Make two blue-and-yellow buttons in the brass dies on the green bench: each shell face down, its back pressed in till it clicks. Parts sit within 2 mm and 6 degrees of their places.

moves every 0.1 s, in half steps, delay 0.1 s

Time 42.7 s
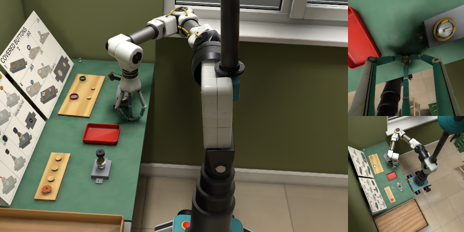C538 R466772594499600500579500561025t500481699i516509699m484510699e515701668

R500426506500526500500
R496420530500542500500
R488426559500556500500
R480450588501564498500
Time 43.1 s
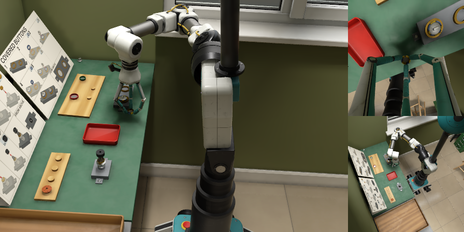C538 R466761597499600500588501548025t500481699i516509699m484510699e518696669

R477472606500566500500
R474488615500568500500
R472494621500568500500
R472496621500568500500
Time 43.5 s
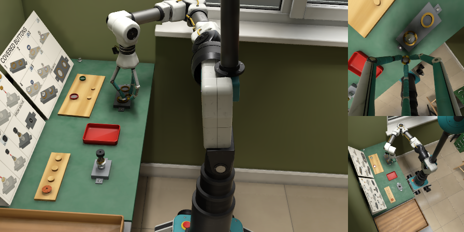C538 R462757612500600500599500517025t500481699i516509699m484510699e528688672

R473500619502568501500
R474516613502566501500
R478532602502564501500
R484544570502550501500
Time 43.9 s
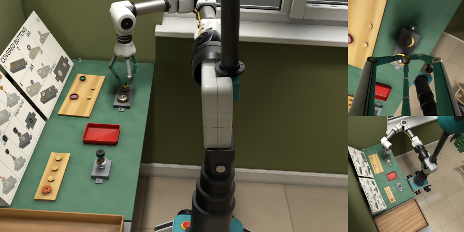C538 R458758634500600500596500474025t500481699i516509699m484510699e538680672

R493544540501536502500
R498534514501522502500
R501522502i493495498m508494497
R502512499502506501500
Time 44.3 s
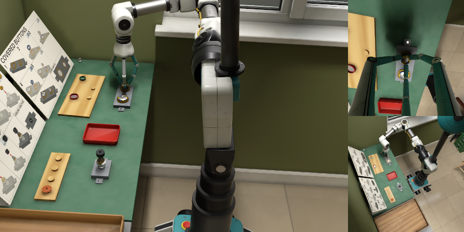C538 R456764641500600500589500455025t500481699i516509699m484510699e539679672

R501504498
hold
hold
hold
hold
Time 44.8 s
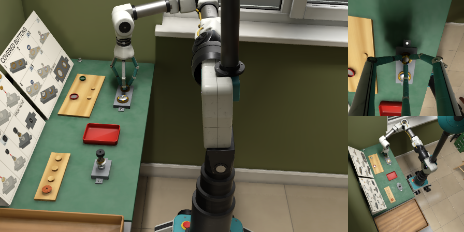C538 R456766641500600501588500453025t500481699i516508699m484509699e539680672

hold
R503500497498500499500i491495497m508496497
R503504497
R502506499
R502508499t500504499i493497498m506497498
Rt500501500i498499500m502499500
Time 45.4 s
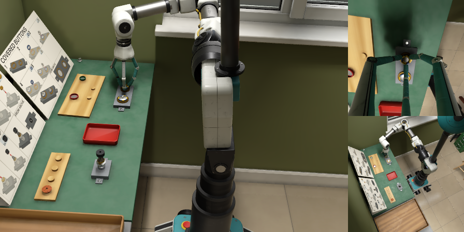C538 R456767641500600500588500453025t500481699i516508699m484509699e539680672

Rt500499500i501500500m499500500
Rt500499500i501500500m499500500
Rt500498500i502501500m498501500
Rt500498500i502501500m498501500
